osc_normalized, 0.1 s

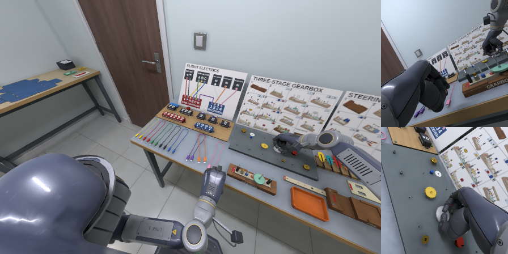R 655 -210 23, 2 2 -100, 78 62 3, 0, tips 17 36 106, 20 53 108, 7 44 71, -10 40 63, -21 39 56. L 373 18 70, 76 -7 -65, -65 -9 -75, 0, tips 21 -44 80, 18 -48 125, 6 -43 74, -10 -40 66, -22 -38 60. Base. Camera 107 34 573, 64 31 -70, 43 -90 0

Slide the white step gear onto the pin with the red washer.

[-0.001, 0.000, 0.019, 0.000, 0.000, 0.000, 1.00, -0.001, 0.014, -0.006, 0.000, -0.012, -0.011, 0.000, 0.000, -0.009, 0.000, 0.000, 0.000, 0.000, 0.000, 0.000, 0.000, 0.000, 0.000, 0.000, 0.000, 0.000, 1.00, 0.000, 0.000, 0.000, 0.000, 0.000, 0.000, 0.000, 0.000, 0.000, 0.000, 0.000, 0.000, 0.000, 0.000, 0.000, 0.000, 0.000, 0.000]
